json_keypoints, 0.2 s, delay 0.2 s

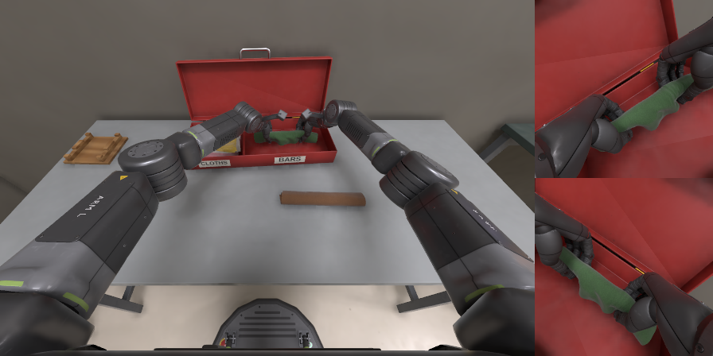R 722 -132 884, 3 24 -97, 96 27 9, 14, tips 17 33 124, 21 63 126, 4 60 125, -12 60 121, -27 62 109. L 713 -8 882, 7 -24 -97, -99 7 -9, 8, tips 17 -38 123, 20 -64 125, 4 -58 123, -12 -54 119, -28 -61 109. Base. Head 0 49. Camera 86 -1 1397, 64 0 -77, 0 -100 0
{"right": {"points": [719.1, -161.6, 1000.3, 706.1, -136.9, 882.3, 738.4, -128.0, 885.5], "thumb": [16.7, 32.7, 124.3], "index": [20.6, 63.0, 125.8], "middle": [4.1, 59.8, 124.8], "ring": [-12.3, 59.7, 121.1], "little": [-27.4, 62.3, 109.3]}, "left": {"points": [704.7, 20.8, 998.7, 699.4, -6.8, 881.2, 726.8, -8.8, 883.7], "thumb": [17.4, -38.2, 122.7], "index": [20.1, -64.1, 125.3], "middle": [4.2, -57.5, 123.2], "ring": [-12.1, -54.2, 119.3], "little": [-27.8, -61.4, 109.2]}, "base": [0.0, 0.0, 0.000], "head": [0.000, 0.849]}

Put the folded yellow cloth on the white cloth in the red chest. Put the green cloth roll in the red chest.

{"right": {"points": [721.7, -161.2, 999.9, 698.8, -138.8, 881.5, 747.5, -125.1, 885.5], "thumb": [12.3, 21.1, 124.2], "index": [21.7, 68.4, 125.1], "middle": [3.7, 67.8, 125.3], "ring": [-12.7, 68.2, 121.7], "little": [-27.6, 70.1, 109.3]}, "left": {"points": [707.1, 21.0, 998.5, 689.6, -5.6, 880.2, 738.5, -9.6, 884.1], "thumb": [14.2, -22.0, 124.5], "index": [21.3, -66.8, 125.4], "middle": [4.2, -70.7, 125.8], "ring": [-12.3, -71.8, 121.9], "little": [-27.9, -69.4, 109.2]}, "base": [0.0, 0.2, 0.000]}
